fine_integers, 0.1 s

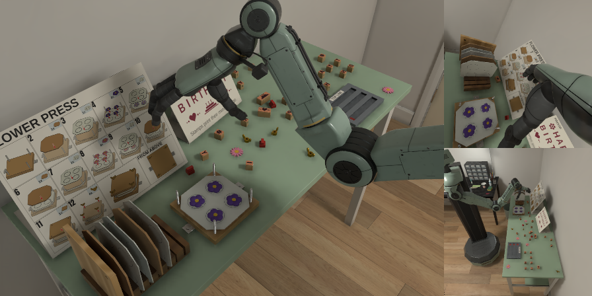R 111 671 253, 0 1 -100, -41 91 1, 115, tips 19 -37 132, 27 148 133, 5 149 134, -16 149 129. Base. Camera -510 380 823, 68 26 -69, 35 -94 -1
11093,67110,25254,6668,-30695,-237,11520,1941,-3683,13240,2700,14820,13286,463,14895,13398,-1577,14906,12950,0,0,0

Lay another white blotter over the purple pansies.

11247,67110,25237,6634,-30670,-233,11520,1930,-3684,13234,2705,14801,13296,469,14891,13406,-1588,14926,12931,-1254,0,-1
